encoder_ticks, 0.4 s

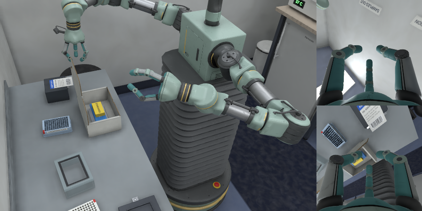R joints 109 34 -101 76 -112 109 -15, 594 -231 1076, 7 1 -100, -93 -35 -7, 39, tips 0 -28 147, 24 14 147, -24 14 147. L joints 61 90 -48 131 36 -6 28, 485 286 1282, 80 -59 14, 45 42 -79, 40, tips 0 28 147, 24 -14 147, -24 -14 147. Torso joints 366. Base. Camera 737 1014 1842, -32 -68 -66, -92 39 4
3286,2432,902,2910,769,3293,1881,39,0,-28,147,24,14,147,-24,14,147,2747,3075,1506,3536,2462,1976,2365,40,0,28,147,24,-14,147,-24,-14,147,366,0,0,2048

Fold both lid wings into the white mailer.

3276,2405,879,2823,803,3255,1551,39,0,-28,147,24,14,147,-24,14,147,2768,3020,1490,3477,2712,1749,2227,40,0,28,147,24,-14,147,-24,-14,147,364,0,0,2048
